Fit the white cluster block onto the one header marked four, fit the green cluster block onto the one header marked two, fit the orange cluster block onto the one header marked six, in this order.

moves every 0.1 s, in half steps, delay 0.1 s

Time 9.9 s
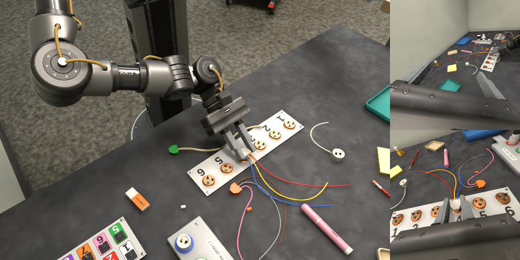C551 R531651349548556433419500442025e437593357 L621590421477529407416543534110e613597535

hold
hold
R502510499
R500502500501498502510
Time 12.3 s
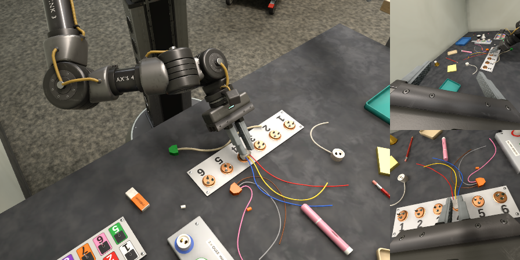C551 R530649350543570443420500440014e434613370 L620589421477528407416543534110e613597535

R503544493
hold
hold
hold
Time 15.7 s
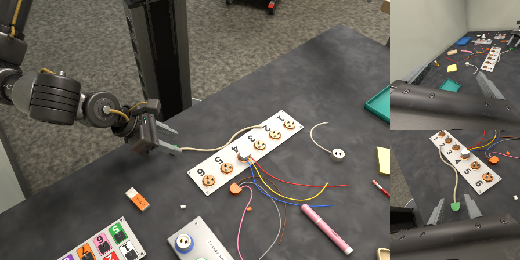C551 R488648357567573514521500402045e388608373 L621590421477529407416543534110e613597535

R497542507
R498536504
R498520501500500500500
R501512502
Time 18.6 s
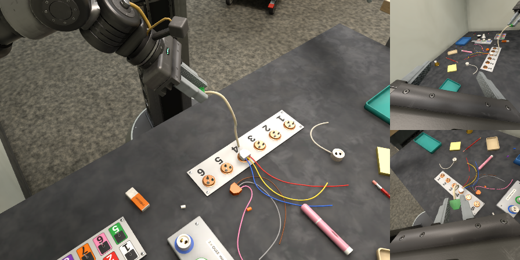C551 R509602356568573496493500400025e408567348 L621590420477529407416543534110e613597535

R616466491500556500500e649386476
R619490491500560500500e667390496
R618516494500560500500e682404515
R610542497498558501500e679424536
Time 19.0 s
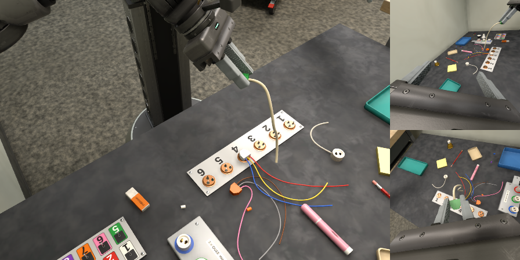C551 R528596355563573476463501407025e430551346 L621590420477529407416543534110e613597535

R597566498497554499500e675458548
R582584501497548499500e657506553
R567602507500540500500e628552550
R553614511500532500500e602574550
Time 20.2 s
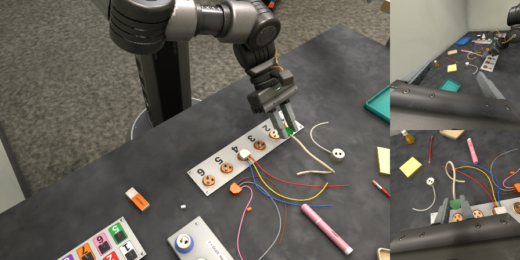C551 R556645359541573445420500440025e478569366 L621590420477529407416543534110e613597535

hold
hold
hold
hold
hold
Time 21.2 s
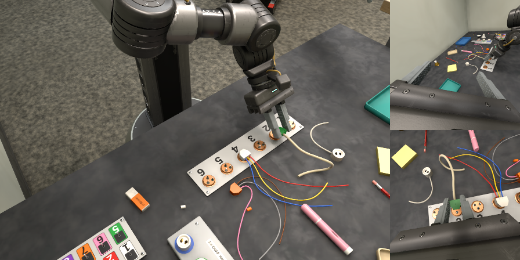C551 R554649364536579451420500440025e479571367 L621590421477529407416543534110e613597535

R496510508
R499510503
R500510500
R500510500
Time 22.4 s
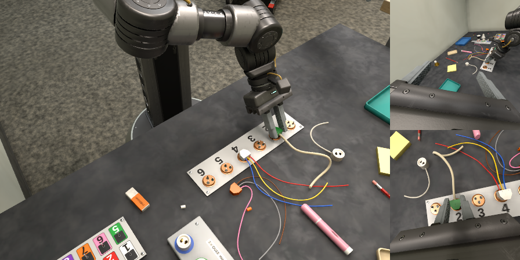C551 R553652366533583455419500441025e480573368 L620590421477529407416543534110e613597535

R499512498
R497502499503500501510
R498500501503500501508
hold
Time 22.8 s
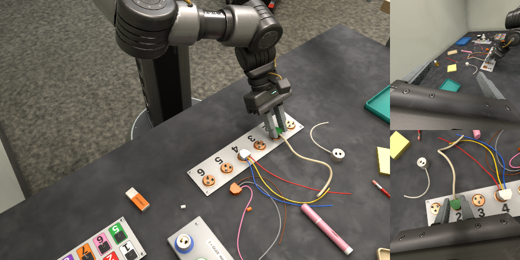C551 R553652366532583455419500441027e479573368 L621590421477529407416543534110e613597535

hold
R498494501499500498500
R500486500485500488500
R501476497472500480500
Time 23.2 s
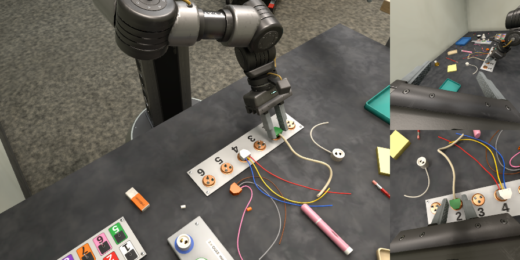C551 R552652366533584456419500441033e479573368 L621590421477529407416543534110e613597535

R498474501475500483500
R495478503487500492481
hold
hold
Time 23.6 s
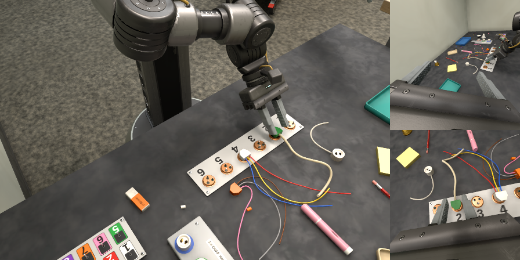C551 R552648366540574446419500441033e479573367 L621590421477529407416543534110e613597535

hold
R500502500
R498506501
R498514501
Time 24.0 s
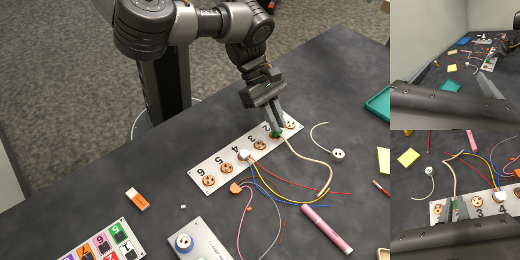C551 R552647366540574446419500441014e479573367 L621590420477529407416543534110e613597535

R502522499
R502528496
R504534495500500500500
R503542493
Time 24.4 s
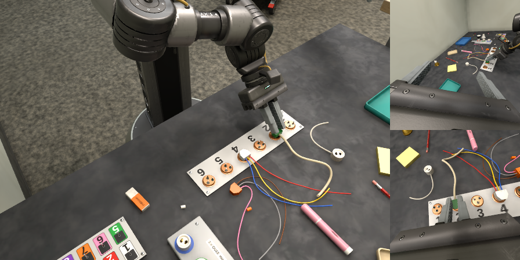C551 R552649366541573445419500441014e478574368 L621589421477529407416543534110e613597535

R504542495
hold
R499536498
hold
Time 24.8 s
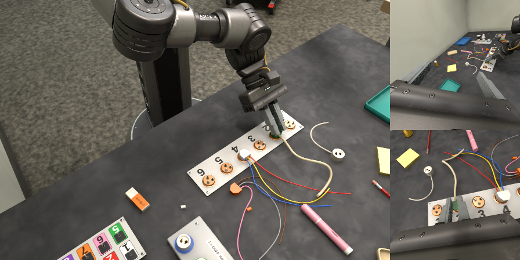C551 R553650366541571443419500441014e478575368 L620589421477528407416543534110e613597535

hold
R497520502
R493504504
R494490506
R493478504504500502531
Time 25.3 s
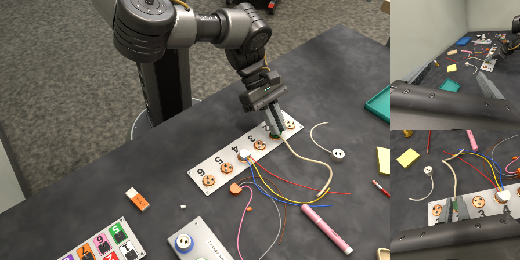C551 R553650366541572444419500441014e478575368 L621590421477529407416543534110e613597535

R489464495
R486462483501496502500
R480470465501484502500
R474480457500470500500
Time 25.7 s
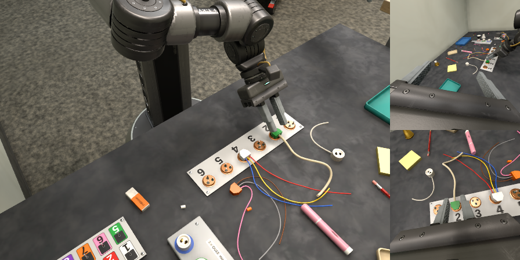C551 R551645365541573445420500441034e477572366 L621590421477529407416543534110e613597535

R467488450500456500500
R464492449500444500500
R465494451501436497500e373454445
R466496453499434496500e379466458
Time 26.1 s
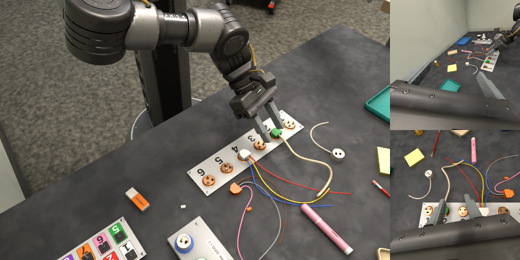C551 R546642356552574457436500423045e460565355 L621590420477529407416543534110e613597535

R468498454499432496500
R467502457501432497500
R465504458501430497500
R464506459501432497500
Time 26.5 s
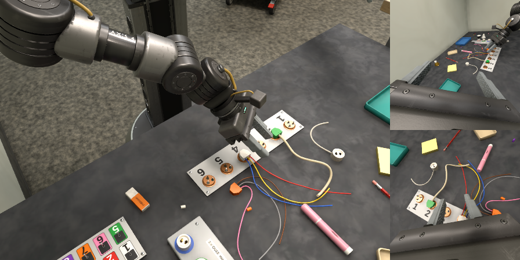C551 R540642348566573482474500404045e440560348 L621590421477529407416543534110e613597535

R464508459501432497500
R465510461501432497500
R464512459501432497500
R463514462501434497500
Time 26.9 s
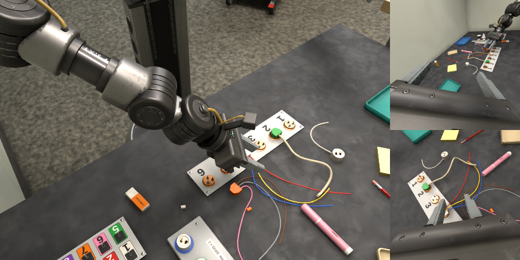C551 R534643340569572512517500401045e435559347 L621590421477529407416543534110e613597535

R464516466502438499500
R466516470502444499500
R472518475500454500500
R479516483500466500500
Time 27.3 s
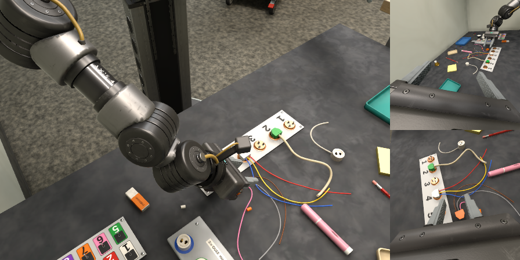C551 R527646333559571538555500416045e444562349 L621590420477529407416543534110e613597535

R489512490500480500500
hold
R499502498500498500500
hold
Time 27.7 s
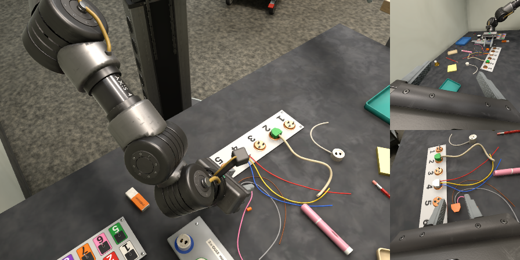C551 R525648331552571548567500426045e451567352 L621590420477529407416543534110e613597535

hold
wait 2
R495514503500500500488
R493528504
R493536504501498502500
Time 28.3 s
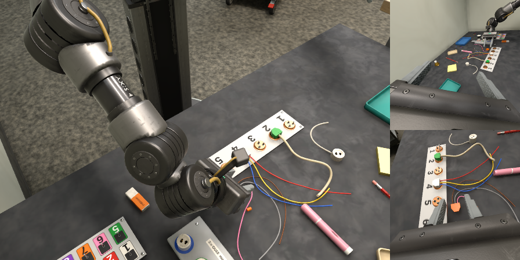C551 R524649331552571547567500426045e451567352 L621590421477529407416543534110e613597535

R498528501
R499516503
R500508500
hold
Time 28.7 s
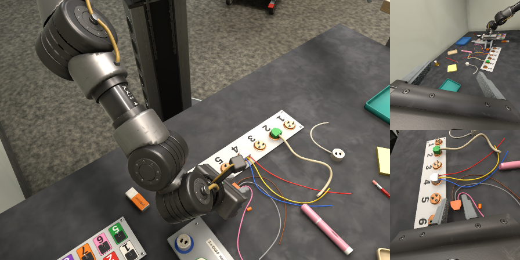C551 R524654331551571548568501427033e453572353 L621590420477529407416543534110e613597535

R500502500500500500468
hold
hold
R498500501
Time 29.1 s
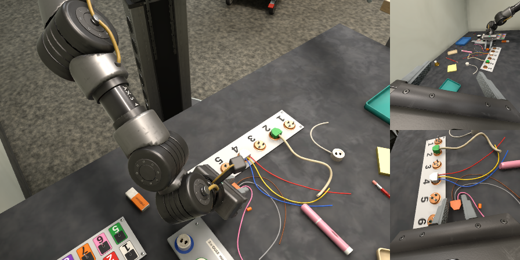C551 R524655331551571548568501427025e453572354 L621590420477529407416543534110e613597535

hold
hold
hold
R500480500500502500500
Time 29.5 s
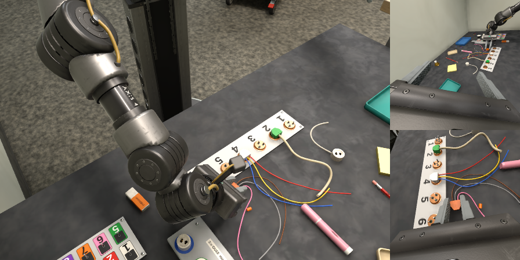C551 R523655331551571548568501427025e453572354 L621590421477529407416543534110e613597535

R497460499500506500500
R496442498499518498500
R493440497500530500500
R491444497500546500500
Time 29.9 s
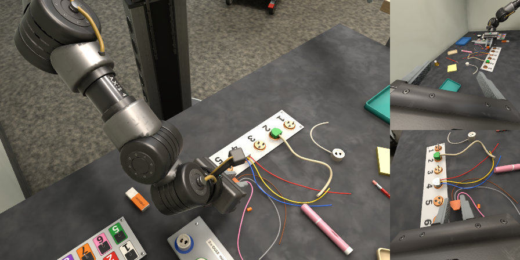C551 R523648331555571544563500422025e449566351 L621590421477529407416543534110e613597535

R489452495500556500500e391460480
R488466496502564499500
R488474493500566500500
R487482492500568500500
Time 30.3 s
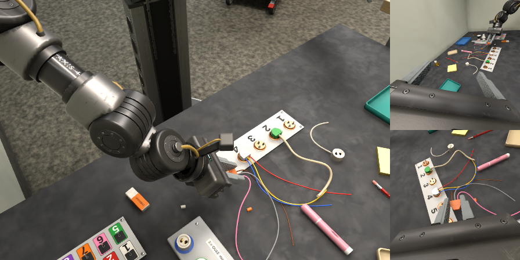C551 R521640330567571522531501405025e430557346 L621590421477529407416543534110e613597535

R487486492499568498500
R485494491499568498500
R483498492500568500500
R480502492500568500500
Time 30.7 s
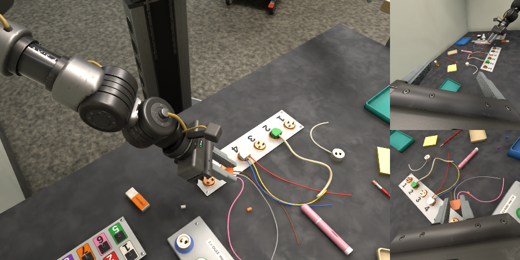C551 R519637329570571491488500401025e417558346 L621590421477529407416543534110e613597535

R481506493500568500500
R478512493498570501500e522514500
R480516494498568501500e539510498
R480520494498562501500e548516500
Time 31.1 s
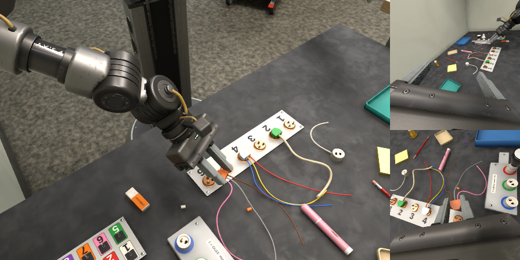C551 R515639327560571462446501416025e415561347 L621590421477529407416543534110e613597535

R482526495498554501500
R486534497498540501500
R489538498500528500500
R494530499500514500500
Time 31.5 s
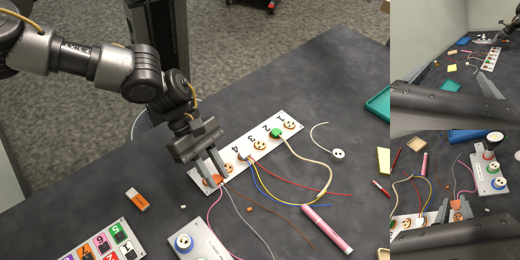C551 R512644327545570445423500437025e423565347 L621590421477529407416543534110e613597535

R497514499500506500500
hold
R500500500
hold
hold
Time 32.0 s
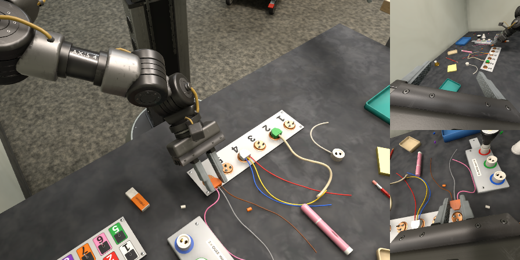C551 R512646327543570443420500440025e425568347 L621590421477529407416543534110e613597535

hold
R493504514501500502500
R488508529
R485510536
R486510530
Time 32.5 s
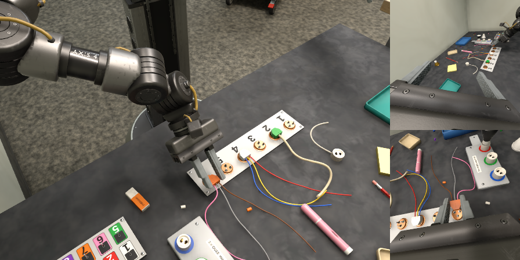C551 R510647330542571444420500440025e425568348 L621590421477529407416543534110e613597535

R490510518
R497510509
R499510503
R500510500
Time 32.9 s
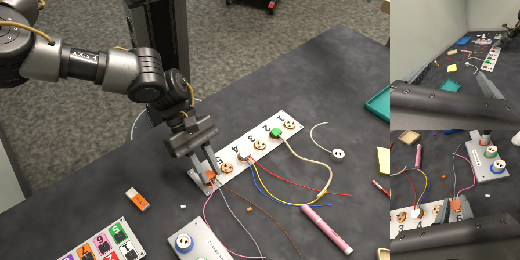C551 R509649333542571444420500440025e424570348 L621590421477529407416543534110e613597535

R499512498
R500514500
R502520499
R502524496
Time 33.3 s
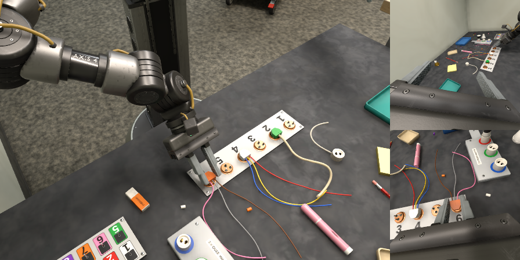C551 R509651333542571443420500440025e424571348 L621590421477529407416543534110e613597535

R502524496
hold
hold
hold
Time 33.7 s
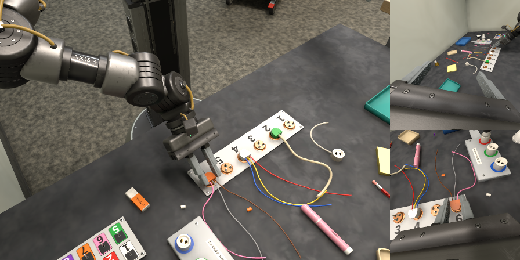C551 R509651333542570443420500441025e424572348 L621590421477528407416543534110e613597535

R501510497
R498502501502500503510
R498500501502500503508
Re506492498
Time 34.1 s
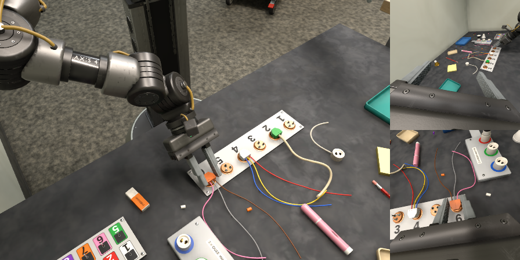C551 R509651333542571443420499440034e424572348 L621590421477529407416543534110e613597535

hold
R498496501
R498490501
R498482501499500498500
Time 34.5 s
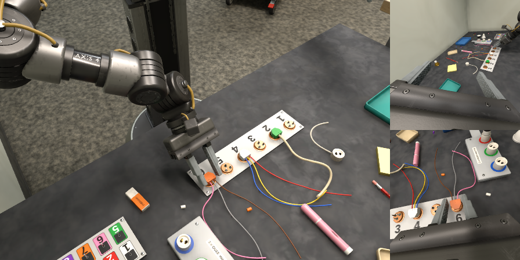C551 R508651333541571443420499440033e425571348 L621590421477529407416543534110e613597535

R498480504
R498484504
hold
hold
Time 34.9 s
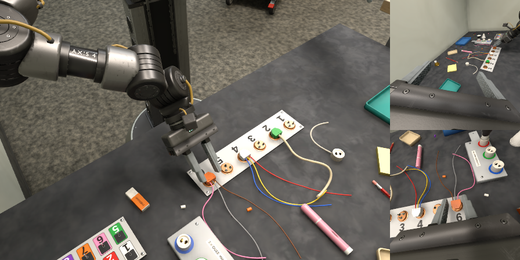C551 R508648334542571443420500440033e424569348 L621590421477529407416543534110e613597535

R500500500
R498500501500500500481
hold
hold
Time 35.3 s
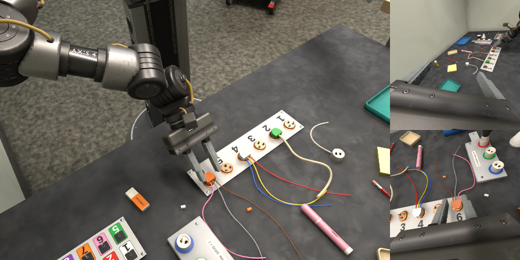C551 R508647334542571443420500440030e424569348 L621590420477529407416543534110e613597535

hold
R500502500
R500506500
R500514500
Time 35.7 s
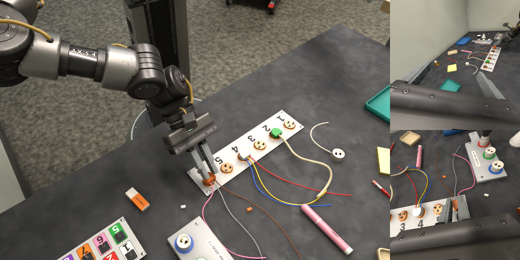C551 R508648334542571443420499440014e424569348 L621590421477529407416543534110e613597535

R502522499
R502528496
R502536496
R499544496
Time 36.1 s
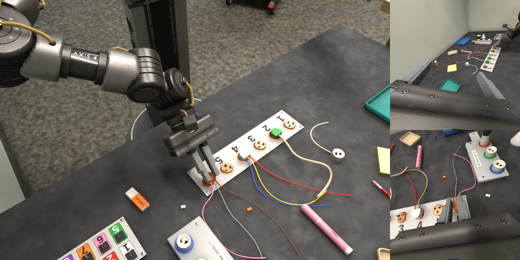C551 R509649333543569442419500441014e424571348 L621590421477529407416543534110e613597535

R498544497
hold
hold
R491542504509498506500
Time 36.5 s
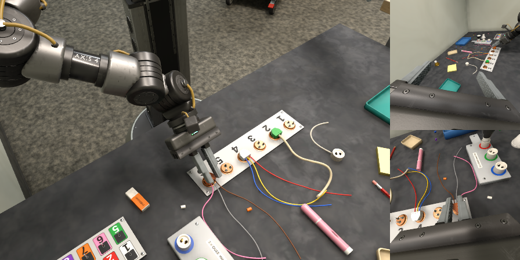C551 R510649332543567440419500441014e424571348 L621590421477528407416543534110e612597535

hold
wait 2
R492528503
R492516503
R492504503
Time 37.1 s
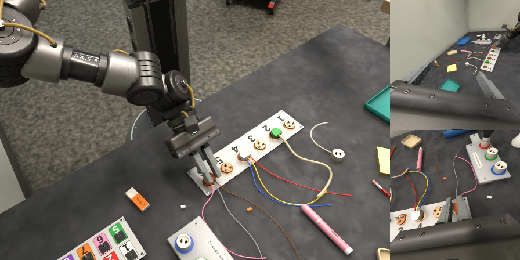C551 R510649333543568441420500441014e424571348 L621590421477528407416543534110e613597535

R493494504
R491490508
R490490511
R494494509
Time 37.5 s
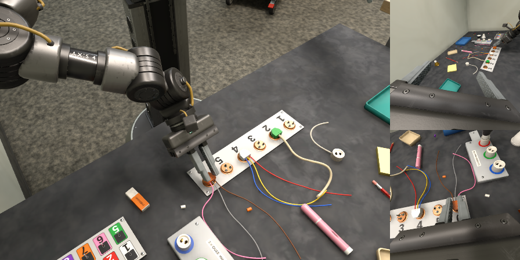C551 R508648333542571443420500440014e424570348 L621590420477529407416543534110e613597535

hold
R500500500
hold
hold
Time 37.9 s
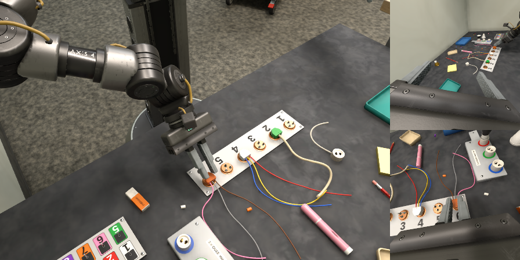C551 R508648334542571443420500440014e423570348 L621590420477529407416543534110e613597535

R498506501
R498512501
R499522498
R502526496
R502534496
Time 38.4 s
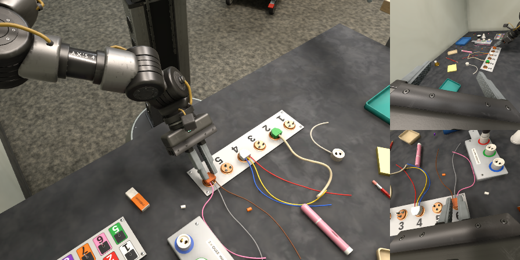C551 R508649334542571443420500440014e423571348 L621590421477529407416543534110e613597535

R499542498
R494542499
R494538499
hold
